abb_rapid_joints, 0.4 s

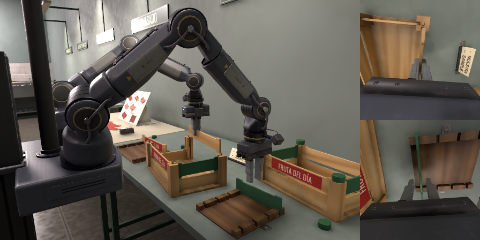R joints 15 45 -11 84 -16 44 76, 509 -390 87, 0 0 -100, -100 -3 0, 28. L joints -19 61 13 71 -33 63 -54, 539 -32 156, 0 0 -100, 99 -17 0, 5. Torso joints 582. Base. Camera -83 -917 433, 51 84 -20, 85 -53 -3
T_ROB_R: MoveAbsJ [15.2,45.3,-11.0,84.0,-15.7,44.1,76.4], vmax, fine, tool0;
T_ROB_R: g_MoveTo 28.0;
T_ROB_L: MoveAbsJ [-19.1,60.7,12.9,70.7,-33.2,62.9,-54.3], vmax, fine, tool0;
T_ROB_L: g_MoveTo 5.0;
Set_torso [582.1];
Set_base [0.0,0.0,0.0];

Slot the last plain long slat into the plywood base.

T_ROB_L: MoveAbsJ [-18.9,61.7,12.6,71.0,-33.5,61.5,-54.0], vmax, fine, tool0;
T_ROB_L: g_MoveTo 0.0;
Set_base [0.0,0.2,0.0];
